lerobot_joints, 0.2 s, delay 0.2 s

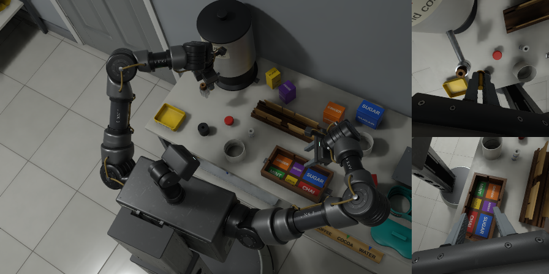R joints -25 128 29 117 -44 55 -132, 397 -311 919, -19 50 -85, 93 36 0, 50. L joints 137 10 -120 91 -70 46 128, 521 125 967, 0 0 -100, -61 -79 0, 10. Torso joints 511. Base. Camera -293 -564 2540, 34 34 -88, 44 -88 -17
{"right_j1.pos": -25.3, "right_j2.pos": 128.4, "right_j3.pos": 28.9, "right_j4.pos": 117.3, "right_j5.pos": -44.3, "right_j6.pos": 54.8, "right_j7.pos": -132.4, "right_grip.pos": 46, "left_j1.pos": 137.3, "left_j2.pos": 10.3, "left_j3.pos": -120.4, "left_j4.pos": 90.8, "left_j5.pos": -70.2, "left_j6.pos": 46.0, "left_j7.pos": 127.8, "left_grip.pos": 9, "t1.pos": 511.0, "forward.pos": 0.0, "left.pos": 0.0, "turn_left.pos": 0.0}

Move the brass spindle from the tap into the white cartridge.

{"right_j1.pos": -25.3, "right_j2.pos": 128.3, "right_j3.pos": 28.9, "right_j4.pos": 117.3, "right_j5.pos": -44.3, "right_j6.pos": 54.8, "right_j7.pos": -132.4, "right_grip.pos": 46, "left_j1.pos": 131.9, "left_j2.pos": 1.9, "left_j3.pos": -113.4, "left_j4.pos": 91.8, "left_j5.pos": -67.0, "left_j6.pos": 41.2, "left_j7.pos": 141.6, "left_grip.pos": 0, "t1.pos": 510.9, "forward.pos": 0.2, "left.pos": 0.0, "turn_left.pos": 0.0}
